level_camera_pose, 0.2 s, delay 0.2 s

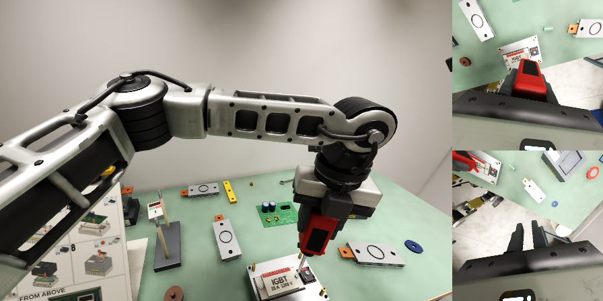R 411 146 236, -1 100 0, 60 0 80, 18. L 171 293 216, 0 100 -1, 96 0 -28, 42. Base. Camera 523, 0 50 87, 100 0 0
R603537309499600500560500580018 L543573304500600499596500472042 B500500500

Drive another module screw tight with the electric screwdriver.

L542576304500600499596500472032
